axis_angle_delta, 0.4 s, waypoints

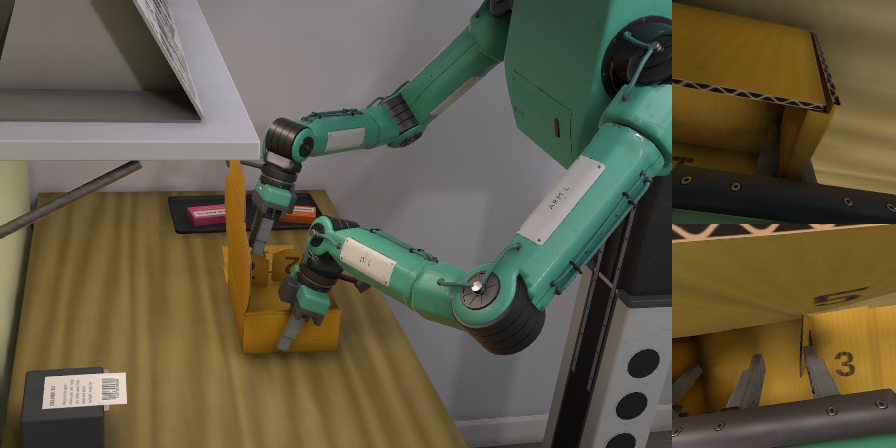R 570 -189 104, 28 19 -94, 1 -98 -20, 42. L 548 18 25, 36 0 -93, 0 100 0, 9. Base. Camera 822 1290 862, -24 -87 -42, -97 22 9

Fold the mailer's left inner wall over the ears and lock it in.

right position: -1.1 -6.7 1.5; rotation: 0.92 0.38 0.00 4.2; gripper: 0.6
left position: 0.0 0.0 -0.3; rotation: -0.06 -0.98 0.18 0.9; gripper: 0.7
base: 0.0 0.0 0.0
